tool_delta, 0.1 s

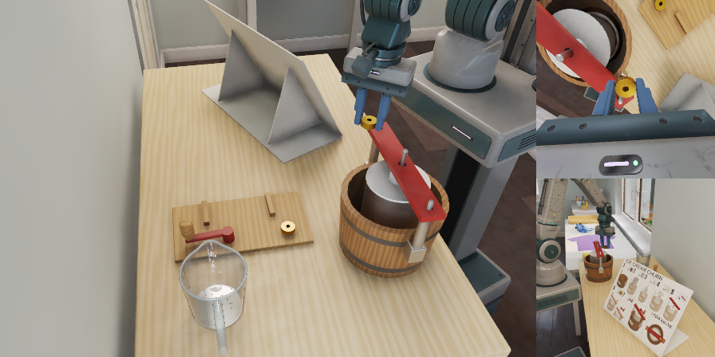R 184 475 700, -1 100 0, -89 -1 45, 28. Base. Camera 724, 0 66 75, 100 0 0

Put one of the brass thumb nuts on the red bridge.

R485486493501499482472 B500500500
